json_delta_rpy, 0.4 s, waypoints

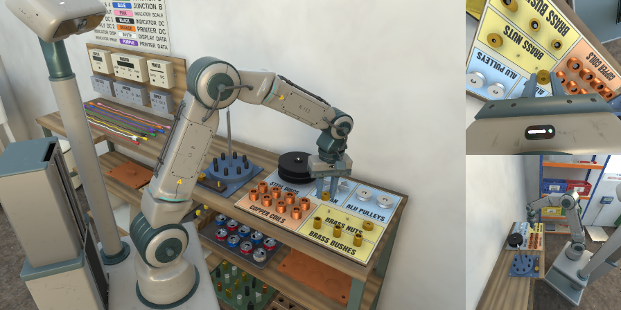R 542 54 87, -1 0 -100, -98 21 1, 27. Base. Camera 78 -622 668, 23 84 -49, 96 -29 -4

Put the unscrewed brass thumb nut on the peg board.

{"arm": {"position": {"x": 49.6, "y": -44.1, "z": -23.3}, "rotation": {"roll": -0.2, "pitch": -0.3, "yaw": -11.9}, "grip": 0.15}, "base": {"forward": 0.2, "left": 0.0, "turn_left": 0.0}}
